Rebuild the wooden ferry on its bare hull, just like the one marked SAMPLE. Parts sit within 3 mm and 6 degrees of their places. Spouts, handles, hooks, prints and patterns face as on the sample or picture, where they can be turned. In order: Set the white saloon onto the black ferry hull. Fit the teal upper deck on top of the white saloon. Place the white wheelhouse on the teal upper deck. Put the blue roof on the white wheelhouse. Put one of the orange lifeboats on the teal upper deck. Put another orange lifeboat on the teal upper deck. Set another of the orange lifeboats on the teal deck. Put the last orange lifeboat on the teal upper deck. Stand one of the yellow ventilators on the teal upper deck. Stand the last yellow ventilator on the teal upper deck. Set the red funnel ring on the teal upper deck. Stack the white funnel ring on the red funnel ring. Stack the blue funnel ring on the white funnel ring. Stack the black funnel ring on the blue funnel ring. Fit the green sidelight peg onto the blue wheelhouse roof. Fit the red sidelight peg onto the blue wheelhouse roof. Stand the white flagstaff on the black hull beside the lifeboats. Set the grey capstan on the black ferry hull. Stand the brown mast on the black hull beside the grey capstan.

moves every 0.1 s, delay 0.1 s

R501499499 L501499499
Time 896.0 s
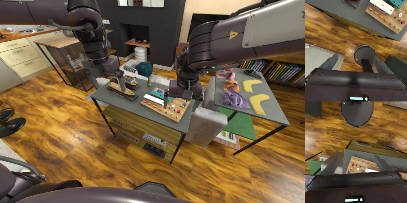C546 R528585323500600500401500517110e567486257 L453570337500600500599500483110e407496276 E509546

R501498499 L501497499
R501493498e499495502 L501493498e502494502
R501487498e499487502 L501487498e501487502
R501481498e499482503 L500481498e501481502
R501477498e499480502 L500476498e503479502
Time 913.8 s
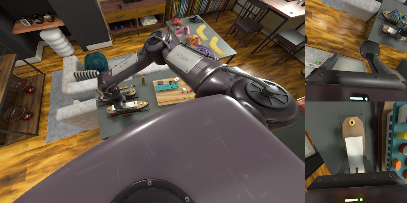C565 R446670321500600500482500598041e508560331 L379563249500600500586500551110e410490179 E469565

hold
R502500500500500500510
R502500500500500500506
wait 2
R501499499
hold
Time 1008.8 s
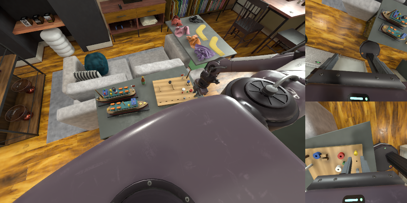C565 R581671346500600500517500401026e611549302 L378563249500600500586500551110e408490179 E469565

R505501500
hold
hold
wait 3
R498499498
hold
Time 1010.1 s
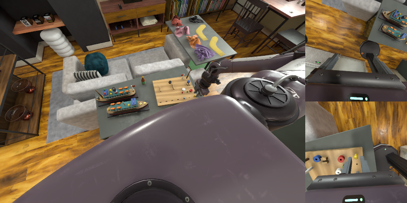C565 R583673346500600500517500401026e611549303 L378563249500600500586500551110e408490179 E469565

R500510499
R500508500
R500506499
hold
hold
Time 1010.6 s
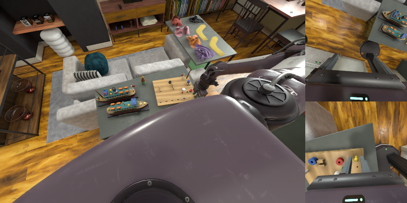C565 R583678346499600500517500401026e608550306 L378563249500600500586500551110e408490179 E469565

R500499499500500500474
hold
hold
hold
hold
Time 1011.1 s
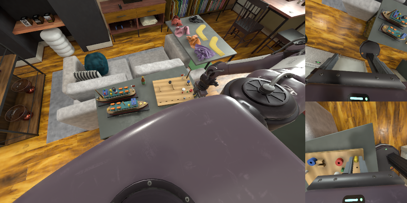C565 R583678346500600500517500401013e608550307 L378564249500600500586500551110e408490179 E469565

hold
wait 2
R500494499
R499490499
R496487498
R491485497
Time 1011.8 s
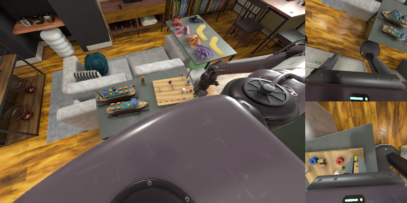C565 R583676346500600500517500401012e609549305 L378563249500600500586500551110e408490179 E469565

R483485496
R473485495
R463485493
R455484492
R448484491
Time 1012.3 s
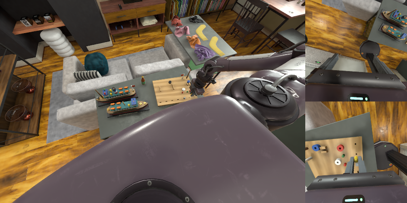C565 R568667344500600500517500401012e609549306 L378563249500600500586500551110e408490179 E469565

R445485490
R444485490
R444485490
R444485489
R443484489
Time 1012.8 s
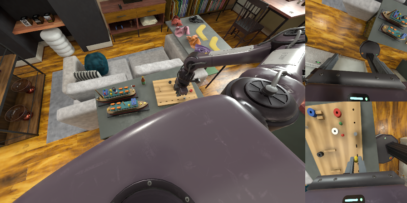C565 R541660340500600500517500401012e600551318 L378564249500600500586500551110e409490179 E469565

R443484490
R443485490e453503532
R444485490e449500529
R444485490e447499525
R444486489
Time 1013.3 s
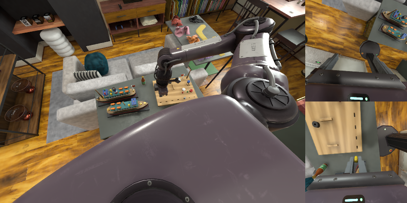C565 R507651334500600500517500401012e571553337 L378564249500600500586500551110e409490179 E469565

R444488490
R444490490e441493511
R445492490e441490506
R448495491500500501500e447495501
R454501491 Le500498503
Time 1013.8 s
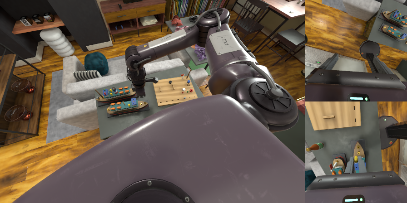C565 R478646330500600500517500401012e546551343 L379564249500600500586500551110e409490179 E469565

R463506493
R471511495
R482516496
R490517498
R496516500
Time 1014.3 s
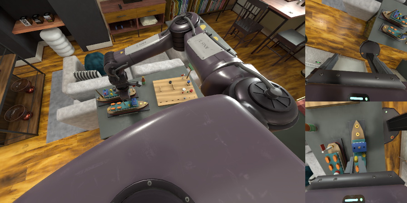C565 R459650327500600500517500401012e527554340 L379564249500600500586500551110e410490179 E469565

R500514499
R501510499
R502506500
hold
hold
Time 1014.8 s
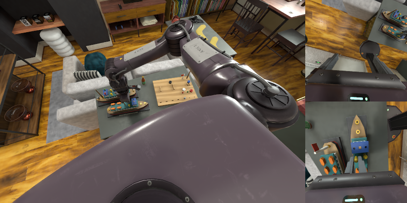C565 R458658327499600500517500401012e524558339 L379564249500600500586500551110e410490179 E469565

hold
hold
hold
R503499500
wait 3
R501501500
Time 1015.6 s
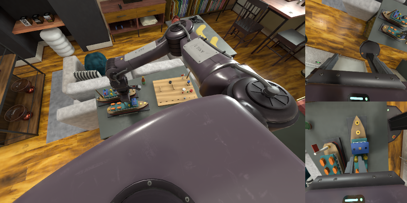C565 R458657327499600500517500401012e525558339 L379564249500600500586500551110e410490179 E469565

R501503501499499500500
R501503500
R501503500500500501500
R502504500
R502506500
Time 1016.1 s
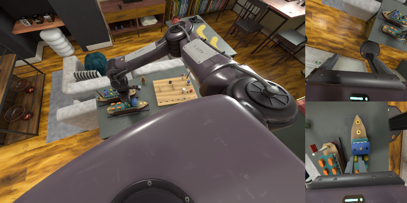C565 R458659327499600499518499402012e525558339 L379564249500600500586500551110e410490179 E469565

R502506500
R501505499
hold
R501504499
hold
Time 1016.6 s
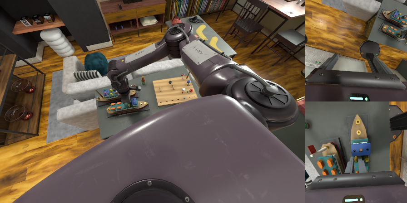C565 R458661328499600500518500402012e524559339 L378564249500600500586500551110e410490179 E469565

hold
R501502499
R501500499500500500510
R501500499500500500507
hold
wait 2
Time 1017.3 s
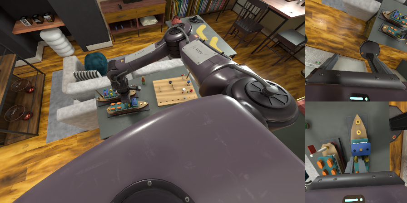C565 R458661327499600500517500402019e524559339 L379564249500600500586500551110e410490179 E469565

hold
hold
R502499500
hold
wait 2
R501492499
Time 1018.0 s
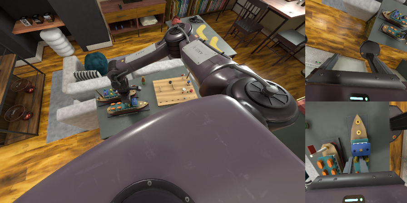C565 R458661327499600500518500402019e525559339 L379564249500600500586500551110e410490179 E469565

R502485500
R506482501
R511482502500500500517
R520485505
R530490508
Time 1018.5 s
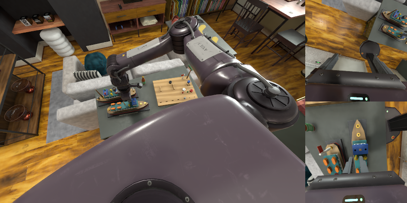C565 R461653328499600500518500402019e528556340 L379564249500600500586500551110e410490179 E469565

R540496511
R549501513e544494504
R557506514e551494501
R560509516
R561511516
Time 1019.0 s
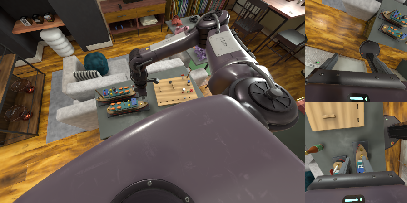C565 R486652335499600500517500402036e550552342 L379563249500600500586500551110e410490179 E469565

R562512516
R563514516e549497483
R561514516
R560513516
R562514516501500499500
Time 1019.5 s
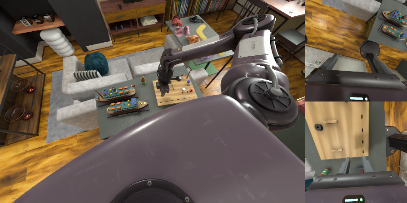C565 R519660344499600499518500402036e580551334 L378563249500600500586500551110e409490179 E469565

R561513517
R561513516
R561513516
R560513516
R556513514
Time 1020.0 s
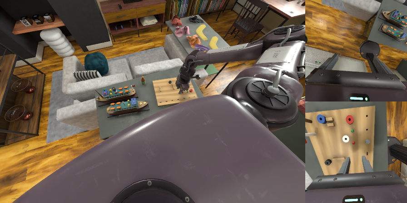C565 R553668353500600500517500402036e599551319 L378563249500600500586500551110e409490179 E469565

R551513513
R542511511
R532508508
R521506505
R513504503
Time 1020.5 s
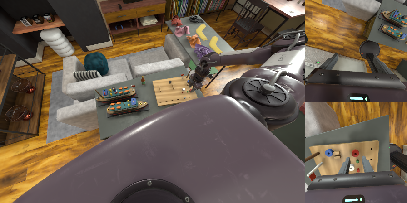C565 R577674359500600500518500402036e603551314 L378563249500600500586500551110e409490179 E469565

R505501501
hold
R500499498
hold
R500499499
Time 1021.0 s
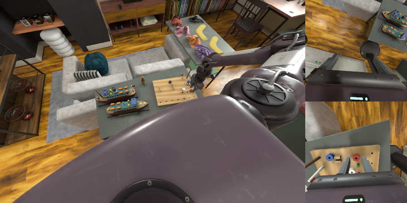C565 R579675360500600500518500402036e603551314 L378563249500600500586500551110e409490179 E469565

hold
R498499499
hold
R498499498
hold
hold
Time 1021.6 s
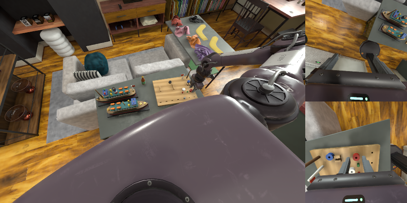C565 R578675360500600500518500402036e603551314 L378563249500600500586500551110e409490179 E469565

hold
R500502499500501500500
R501505499
R500508499
R500509499
R500507499
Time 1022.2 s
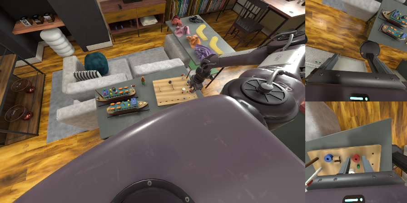C565 R578678360500600500517500401036e602552315 L378563249500600500586500551110e409490179 E469565

R500504499
R500502498
hold
hold
R499499500500500499464
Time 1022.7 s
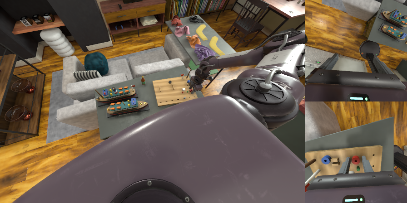C565 R579680359500600500517500401036e601553316 L378563249500600500586500551110e409490179 E469565

hold
hold
hold
hold
hold
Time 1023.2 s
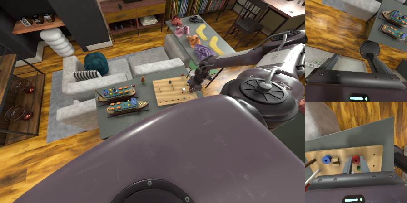C565 R578680360501600500517500401022e601553317 L378563249500600500586500551110e409490179 E469565

hold
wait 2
R500494499500500500506
R500490498
R496487497
R491486496
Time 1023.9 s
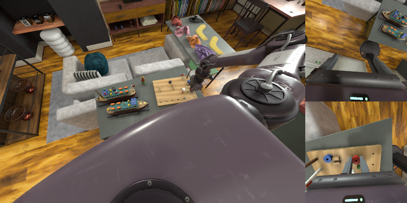C565 R578678359501600500517500401022e602553315 L378563249500600500586500551110e409490179 E469565

R482485494
R473485491500500500506
R463485487
R454485485
R447485483
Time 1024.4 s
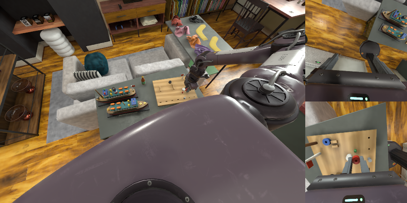C565 R564670355501600500517500401022e603551314 L378563249500600500586500551110e409490179 E469565

R443485482e482501520
R442485482e476501524
R442485482e473502525
R442486480e468504526
R442486480e462503527
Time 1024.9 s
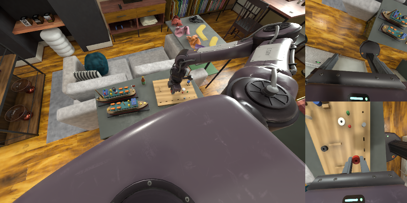C565 R533662346501600500517500401022e593552324 L378564249500600500586500551110e409490179 E469565

R442485481e458503526
R442485482e454503524
R443486481500499500500e448501522
R443486482
R443485482
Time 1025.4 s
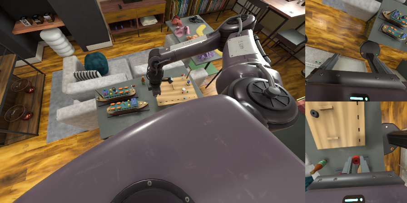C565 R500654336501600500518500402022e569553338 L378563249500600500586500551110e409490179 E469565

R443485481
R444488480e441496504
R444490482e438490499
R447492484e445491495
R452494484
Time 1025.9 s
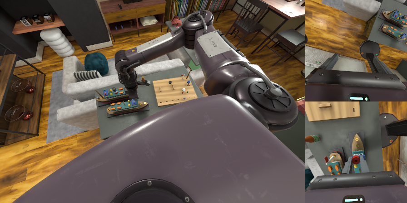C565 R466648326501600500517500402022e532552341 L379564249500600500586500551110e410490179 E469565

R462496487e460499490
R471497490e467492490
R481501494e478494492
R490503496e485500495
R497503498
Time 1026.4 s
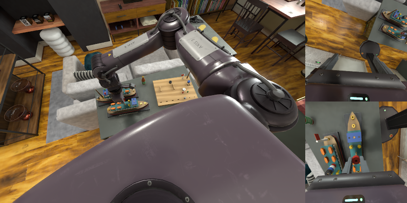C565 R452647322501600500517500402022e518549338 L379563249500600500586500551110e410490179 E469565

R500502500
R501502500
hold
hold
hold
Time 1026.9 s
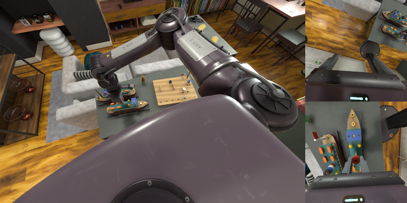C565 R450647322501600500517500402022e516549337 L379562249500600500586500551110e411489179 E469565

hold
R502499500
R504499500
hold
hold
hold
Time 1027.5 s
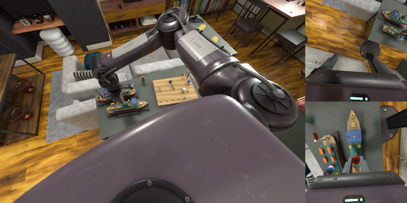C565 R451647322501600500518500402022e517549337 L379562249500600500586500551110e411489179 E469565

R501501500
R501503500499500500500
R501503500
R502503499
R502506499
R502510499
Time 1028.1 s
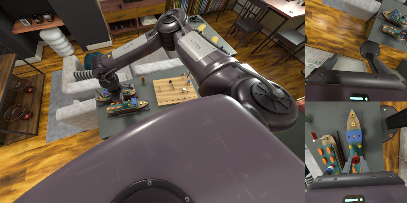C565 R451649322501600499517499402022e517550337 L379562249500600500586500551110e411489179 E469565

R502516500
R501519500
R501519500
R501517500
R501512499
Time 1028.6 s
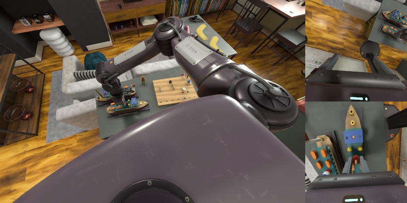C565 R451658322501600499518499402022e515555336 L379562249500600500586500551110e411489179 E469565

R501508500
R502504500
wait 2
R501500499500500500510
R501500499500500500507
hold
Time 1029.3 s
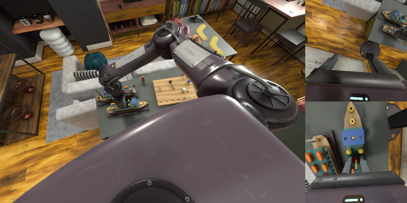C565 R451662322501600499518499402022e514557335 L379562249500600500586500551110e411489179 E469565

hold
hold
hold
hold
hold
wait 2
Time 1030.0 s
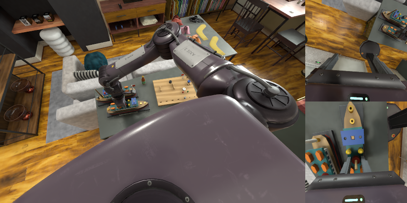C565 R451662322501600499518499402029e514558335 L379562249500600500586500551110e411489179 E469565

R502493500
R502484500500500500506
R505472501e508483505
R510463503e512477507
R520457506500499500500e521472510
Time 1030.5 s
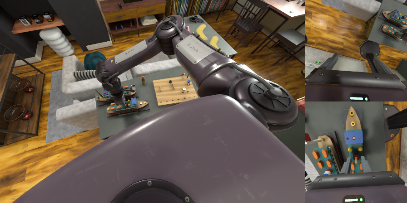C565 R453651322501600499518499402029e518551338 L379562249500600500586500551110e411489179 E469565

R528456509e529464510
R538465513500498500500e537468509
R546476516500498500500e546480508
R553489519500498500500e553490506
R557499520500498500500e554496502
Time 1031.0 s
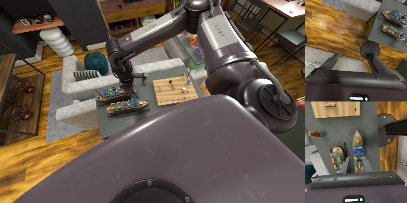C565 R471635329500600500520500402035e535538342 L379562249500600500586500551110e411489179 E469565

R558507520500497500500e554501498
R558512520500497499500e553506494
R558517520500498499500e554513490
R557522520500498500500e550513487
R558526521500497500500
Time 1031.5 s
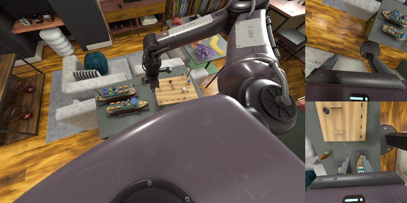C565 R505643341500600499525499403035e572541337 L378562249500600500586500551110e410489179 E469565

R558528521
R557529520500498500500e541517479
R557528520501497500500e536517476
R558528520501497500500
R557527520501497500500
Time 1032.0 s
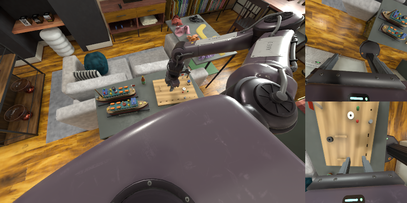C565 R534657351500600499530500404035e590547328 L378562249500600500586500551110e410489179 E469565

R553526519
R547524517500498500500
R538521513500498500500
R530518510
R520513507501499500500
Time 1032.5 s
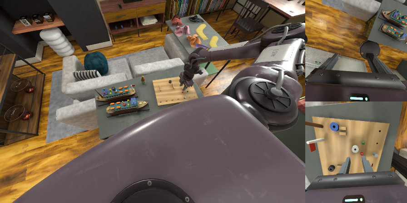C565 R561671361500600499533499406035e597551320 L378562249500600500586500551110e410489179 E469565

R511508504
R505503501
R501500499
hold
hold
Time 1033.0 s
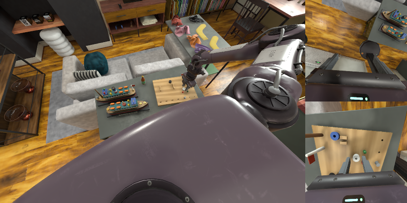C565 R564674363500600500534500406035e597552321 L378562249500600500586500551110e410489179 E469565

hold
hold
R499499498
R498499498
hold
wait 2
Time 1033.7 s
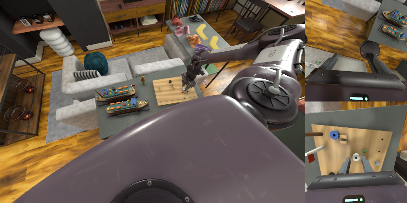C565 R564674362500600500534500406035e597552321 L378562249500600500586500551110e410489179 E469565

R500502499
R499505499
R499507499
R500508499
R500507498e496507503
R500505498e498506501
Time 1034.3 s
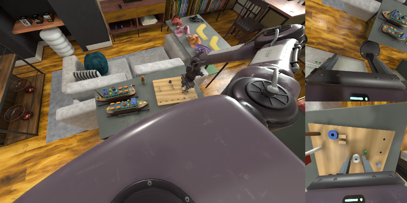C565 R563677362500600500534500406035e595553322 L378562249500600500586500551110e410489179 E469565

R501502499e499504500
hold
hold
R500499499500500500465
hold
hold
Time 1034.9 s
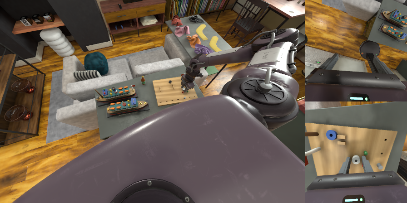C565 R563679362500600500534500406035e595555322 L378563249500600500586500551110e409490179 E469565

hold
hold
hold
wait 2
R500495499500500500506
R499490498
